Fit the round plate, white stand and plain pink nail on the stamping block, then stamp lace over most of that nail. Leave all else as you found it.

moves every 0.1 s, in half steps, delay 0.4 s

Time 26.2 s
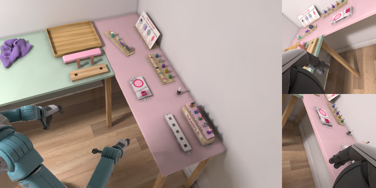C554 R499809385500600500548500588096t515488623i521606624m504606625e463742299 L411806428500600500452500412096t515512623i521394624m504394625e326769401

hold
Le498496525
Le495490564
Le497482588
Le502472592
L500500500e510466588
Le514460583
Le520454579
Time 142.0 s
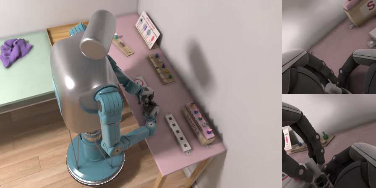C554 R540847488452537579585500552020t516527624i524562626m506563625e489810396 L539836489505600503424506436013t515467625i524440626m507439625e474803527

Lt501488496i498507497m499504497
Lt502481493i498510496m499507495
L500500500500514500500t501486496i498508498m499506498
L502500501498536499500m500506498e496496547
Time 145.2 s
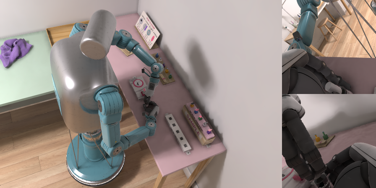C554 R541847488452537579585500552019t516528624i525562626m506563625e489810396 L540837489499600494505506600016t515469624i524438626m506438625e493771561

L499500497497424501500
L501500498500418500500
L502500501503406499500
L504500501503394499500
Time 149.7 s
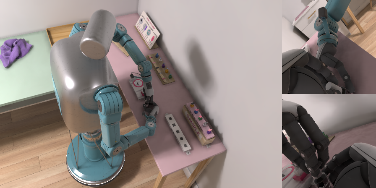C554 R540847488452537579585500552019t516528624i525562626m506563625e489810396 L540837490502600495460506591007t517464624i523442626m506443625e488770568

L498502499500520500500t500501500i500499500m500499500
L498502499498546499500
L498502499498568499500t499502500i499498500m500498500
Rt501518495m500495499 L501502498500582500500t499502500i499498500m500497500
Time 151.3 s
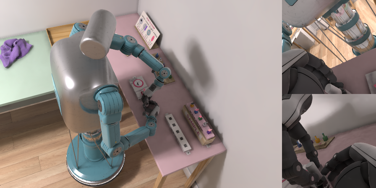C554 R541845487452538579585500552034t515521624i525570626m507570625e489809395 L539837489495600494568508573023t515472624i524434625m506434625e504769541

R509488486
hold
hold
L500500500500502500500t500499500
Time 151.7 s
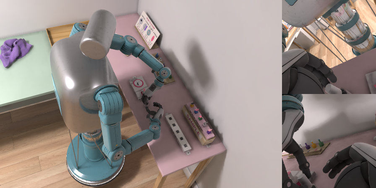C554 R547839478452538579585500552042t515518624i524576626m507575625e492807387 L539837489495600495568507573023t515472624i524434625m506434625e504769541

L502500501500504500500t500495500i500504500m500504500
L503500499500504500500
Lt500495500i500504500m500504500
L502500501500498500500t500495500i500504500m500504500
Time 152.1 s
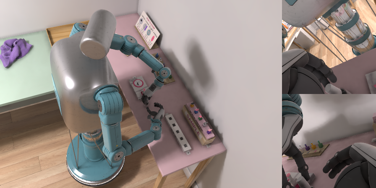C554 R547839477452538579585500552042t515518624i524576626m507575625e492807387 L539837489495600495568507573023t515472624i524434625m506434625e504769541

Li500504500m500504500
Lt500496500i500504500m500504500
Lt499500500i500505500m501500500
Lt500495498i499501499m500501499
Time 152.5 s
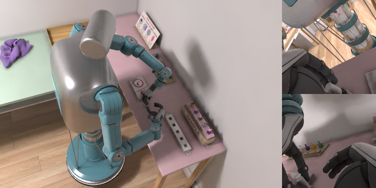C554 R547839477452538579585500552042t515518624i524576626m507575625e492807387 L540837489495600495569507572012t515466624i524439625m506439625e505769540

Lt501489496i499503498m500504498
Lt501487496
Li499504499m500505498
L500498500t501490497i499505499
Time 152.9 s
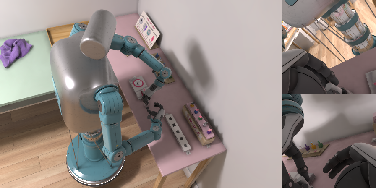C554 R547839477452538579585500552042t515518624i524576626m507575625e492807387 L540837489495600495569507572010t515466625i524442626m507441625e505769540

L500492500
L500482500m499506498
L502462501500494500500e505476523
L507444504500486500500t501489496i499505498
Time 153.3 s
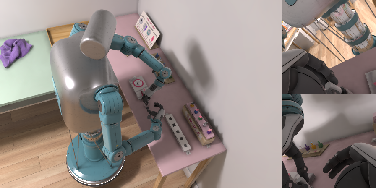C554 R547839477452538579585500552042t515518624i524576626m507575625e492807387 L540837489495600495569507572008t515463624i524441625m506441625e505769540

L518434510500470500500m500506497
L529434514500454500500
L540446520500442500500t501487496i499506498m500507497
L549464523500434500500t501486495i499507498
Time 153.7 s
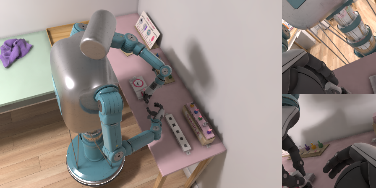C554 R547839477452538579585500552042t515518624i524576626m507575625e492807387 L541829489495600495565507575007t515463624i524441625m506441625e505764545

L554480527500432500500e482488540
L556488528500432500500e484488535
L558498528500432500500e483492530
L560504529498430499500e488494523
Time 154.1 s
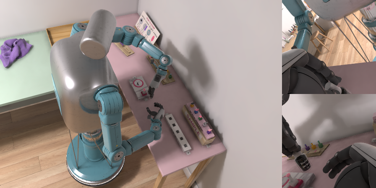C554 R547839477452538579585500552042t515518624i524576626m507575625e492807387 L549818493498600494530507595007t516463624i524442625m506441625e502760556

L562508530498430499500
L564512530501430498500
L564518530501432498500
L564522530501432498500
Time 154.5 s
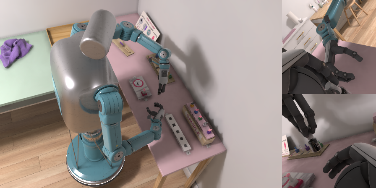C554 R547839477452538579585500552042t515518624i524576626m507575625e492807387 L562817499501600493479507598007t516463624i524442625m506441625e499758562

L564526528500430500500e518484485
L564530528500430500500
L564536530501430498500
L562540528503434499500
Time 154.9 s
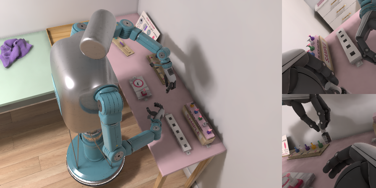C554 R547839477452538579585500552042t515518624i524576626m507575625e492807387 L576820506504600495434507574007t516463624i524442625m506441625e499757562

L555544525503446499500
L544542519503460499500
L527532513503476499500
L513522506
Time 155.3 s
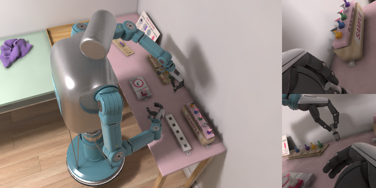C554 R547839477452538579585500552042t515518624i524576626m507575625e492807387 L589827512506600497406507533007t516463624i524442625m506441625e504757555

hold
hold
hold
L500504500500498500500
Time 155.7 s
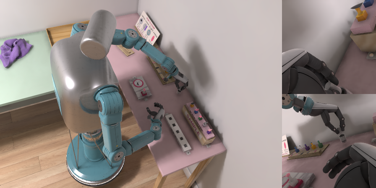C554 R547839477452538579585500552042t515518624i524576626m507575625e492807387 L596834515507600499401507514007t516463624i524442625m506441625e506762545

L499506502
L499508502
L499510502499500502500
L500508500
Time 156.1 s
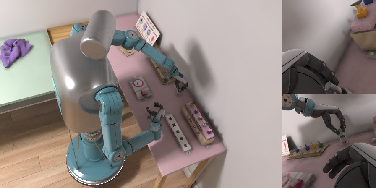C554 R547839477452538579585500552042t515518624i524576626m507575625e492807387 L596835515507600499401507513007t516463624i524442625m506441625e506762545

L500504500
hold
hold
hold
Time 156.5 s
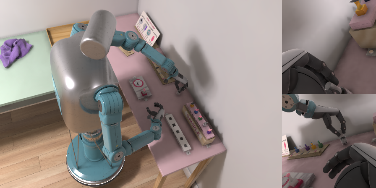C554 R547839477452538579585500552042t515518624i524576626m507575625e492807387 L596837515506600499401506513007t516463624i524442625m506441625e506763544

L500502500500502500500t500493498i499503499m500504498
Lt500500501i500500501m500501500
Lt500501500i500499500m500499500
L500500500500498500500t500501500i500498500m500498500
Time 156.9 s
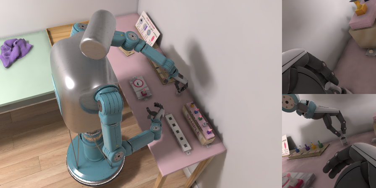C554 R547839477452538579585500552042t515518624i524576626m507575625e492807387 L596837515506600499401506513007t516463624i524442625m506441625e506763544

L500496500t500501499i500497499m500497500
L500490500t500502500i500497500m500497500
L500472500t500509500i500491500m500491500
L500456500t500509500
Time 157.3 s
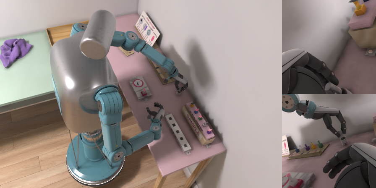C554 R547839477452538579585500552042t515518624i524576626m507575625e492807387 L596837515506600499401506513010t516466625i524441625m506440625e506763544

L502456501
L500470500m500498500e502476513
L500484500
Lt500501500
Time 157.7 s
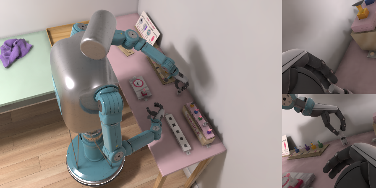C554 R547839477452538579585500552042t515518624i524576626m507575625e492807387 L596831515507600499401507513025t515472624i524433625m506432625e506760547

hold
hold
Lt500502500i500498500
Lt500509502i499489502m500494501
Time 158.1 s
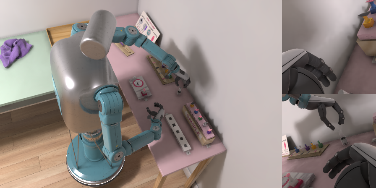C554 R547839477452538579585500552042t515518624i524576626m507575625e492807387 L596827516507600499401507513030t515475624i524431625m506430625e506757549

Lt500522502i498477502m500482502
Lt500530500i497469499m499473502
Lt500528497m498473500
Li499486497m498480498
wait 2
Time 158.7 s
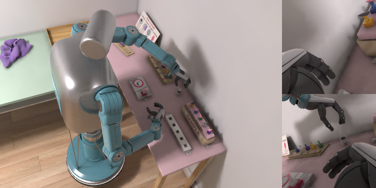C554 R547839477452538579585500552042t515518624i524576626m507575625e492807387 L596827516506600499401507513059t515490626i523414628m506419627e506757549

hold
Le496508499
Le492524499
L500500500e488534498
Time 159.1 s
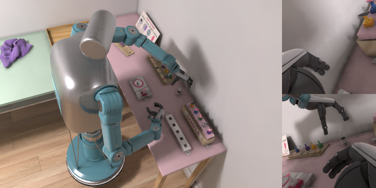C554 R547839477452538579585500552042t515518624i524576626m507575625e492807387 L596827516506600499401507513096t515512623i521396625m504395626e506757549

Le487538495
Le486538491
Le487538487
Le488536485
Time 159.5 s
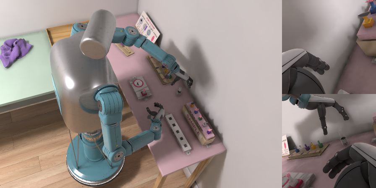C554 R547839477452538579585500552042t515518624i524576626m507575625e492807387 L596827516506600499401506513096t515512623i521396625m504394625e505761549

Le489534483
Le488532479
Le489532475
L500500500e491526478
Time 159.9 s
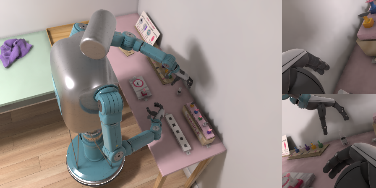C554 R547839477452538579585500552042t515518624i524576626m507575625e492807387 L596827516506600499401506513096t515512623i521396625m504394625e503767547

hold
hold
hold
L487498513500498500500t500495502i500505501m500505500
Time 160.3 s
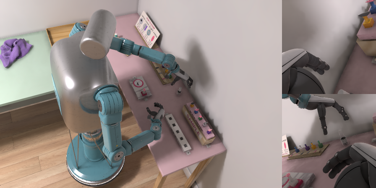C554 R547839477452538579585500552042t515518624i524576626m507575625e492807387 L596827516506600499401506513096t515512623i521396625m504394625e500776541

L473498531t500489502i500511501m500511500
L449498557500498500500t500489501i500510500m500512500
L429498577500496500500t500488501i500506499m500512500
L416498590500496500500t500492500i500507499m500512500
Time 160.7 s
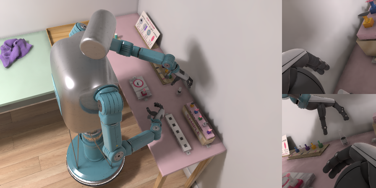C554 R547839477452538579585500552042t515518624i524576626m507575625e492807387 L596827516506600499401506513096t515512623i521396625m504394625e500776541

L411498594500496500500i500510500m500512500
L409498598499496502500t500498498i500511500m500512500
L409496600499496502500t500493499i500511500m500512500
L409498600t500490500i500511500m500511500e403482573
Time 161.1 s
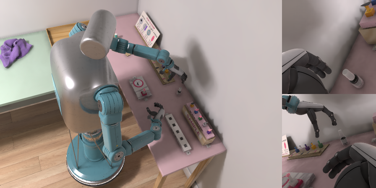C554 R547839477452538579585500552042t515518624i524576626m507575625e492807387 L586826527507600500401507511079t515501626i521408626m504407625e490781554

L409498598500498500500t500489500i500505500m500505500e401472568
L409498598498496499500t500489500i500505500m500503500
L410498596499496502500t500501500
L410498596499496502500t500497499i500506499m500503499
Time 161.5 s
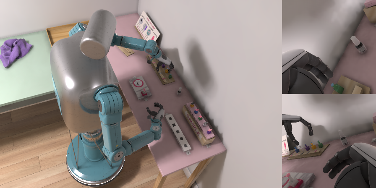C554 R547839477452538579585500552042t515518624i524576626m507575625e492807387 L564826550507600500401507508055t515492624i521422626m504424626e464782575

L411500599t500498500i500501500m500501500
L411500599500496500500t500495500
L409500598t500499500i500499500
L410500596499496502500t500494499i500504499m500502499
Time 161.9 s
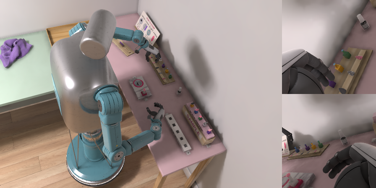C554 R547839477452538579585500552042t515518624i524576626m507575625e492807387 L545825572507600500400507505041t515484625i521428626m504428625e443774586

L409502598t500497500i500499500m500499500
L409502598500496500500i500499500m500499500
L409502598
L410504596500498500500
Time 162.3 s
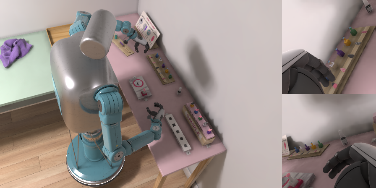C554 R547839477452538579585500552042t515518624i524576626m507575625e492807387 L525825593507600500400507503036t515481624i521429625m504429625e426760592

L412506597500496500500
L412508597
L413510593500498500500
L423516582500498500500
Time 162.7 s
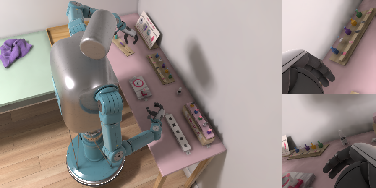C554 R547839477452538579585500552042t515518624i524576626m507575625e492807387 L506825614507600500400507500034t515478624i521429625m504429625e417748592

L437518567
L460516543
L480512523
L493508508
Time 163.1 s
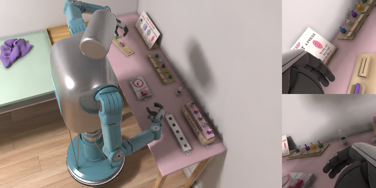C554 R547839477452538579585500552042t515518624i524576626m507575625e492807387 L487827635507600500400507498034t515478624i521429625m504429625e416749592

hold
hold
hold
L505512504
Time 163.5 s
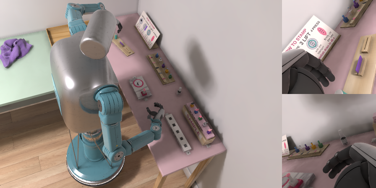C554 R547839477452538579585500552042t515518624i524576626m507575625e492807387 L479830643508600500400508498034t515478624i521429625m504429625e418755591

L510524508
L511538506499498502500
L507542504t500497500i500502500m500503500
L504534501500500500500t500495500i500504500m500505500
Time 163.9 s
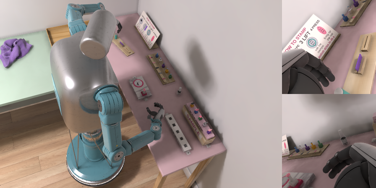C554 R547839477452538579585500552042t515518624i524576626m507575625e492807387 L479831644507600500400507497034t515478624i521429625m504429625e418755591

L502522501i500504500m500505500
Lt500496500i500504500m500505500
L500502500t500496500i500504500m500505500
Lt500496500i500504500m500505500
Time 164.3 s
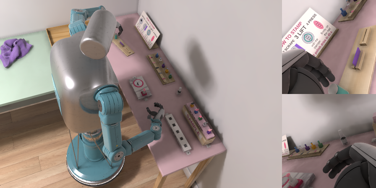C554 R547839477452538579585500552042t515518624i524576626m507575625e492807387 L481839645507600500400507497029t515475624i521431625m504431625e425764590

Lt500496500i500505500m500505500
Lt500496500i500505500m500505500
Lt500498499i500501499m500501499
Lt500492497i500504498m500501498
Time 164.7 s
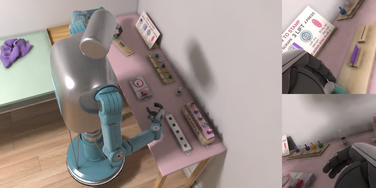C554 R547839477452538579585500552042t515518624i524576626m507575625e492807387 L481841645507600500400507497019t516470624i521436625m504437625e426765590

Lt501486495i499507497m500503498
Lt501485496i499508498
Lt501487497m500505499
R499498502t500504500i500496500m500497500
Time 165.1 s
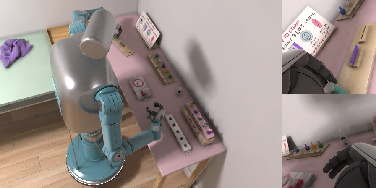C554 R547839477452538579585500552042t515518624i524576626m507575625e492807387 L481841645507600500400507497017t516470624i521437625m504439625e426765590

R501492509505500498500i500497499m500498499 L500496500i500509497
R504480518513502494500t500510499i500494499m500496499 L501488498t501488496
R510460537522504491500t500502500i500498500m500499500 L504472495496500499500e487474508
R513440555530506487500t500507499i500496500m500497500 L508456488491500495500
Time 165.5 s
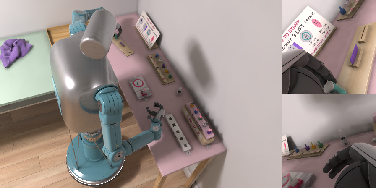C554 R547838477452538579585500552041t515518624i524575626m507575625e492807387 L481841645507600500400507497015t515468624i521437625m504439625e426765590

R517428569533506484500t500497500i500501500m500500501e507510549 L522448467480502489500
R516420575536506483500i500502500e525504538 L536448443470502483500
R518420578536506483500e537502534 L550452422462504481500
R518422578533506484500e532502549 L559460408457504477500
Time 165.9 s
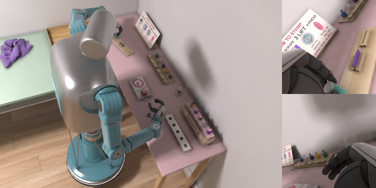C554 R549830485456528585586486549031t515525624i524570625m507572625e491809394 L482835643508600497400508497015t515468624i522438625m504439625e423760591

R516426577530506485500e518504572 L563464401457504477500e489526488
R512430576528506486500 L565466402459504478500e490546480
R507442566522504491500 L563470401460502480500e493556477
R505458553515502493500 L564470399460502480500e498556474
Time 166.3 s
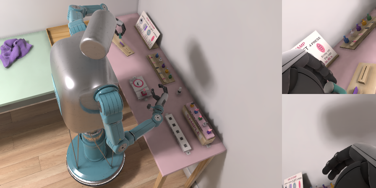C554 R553812502463511592585464539034t515522624i524572625m507571625e498810403 L493825626521593471402521495015t515468624i522438625m504439625e420757591

R504476533510502497500 L564472399461504478500e506560470
R501488517e504498512 L566472400461504478500e512560470
R498496506e505500498 L567472398463502479500
R499498502e503500497 L567472396462502481500e522566459
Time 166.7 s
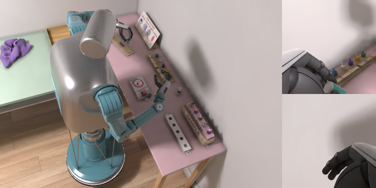C554 R556799517466498594582451529035t515522624i524572625m507572625e499810419 L507817604533577445406533489015t515468624i522438625m504439625e418768586

R500500500 L567474398464502481500
L567476398465502479500
L565474397465504479500
L567476396462504481500
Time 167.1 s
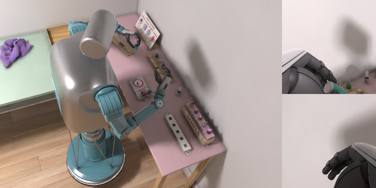C554 R556797519466496594582450528035t515522624i524572625m507572625e500809421 L522810581541553426411542481015t515468624i522438625m504439625e421781579

L567476396462502481500
L564478399466502482500
L556480409472502484500
L549484426479502488500
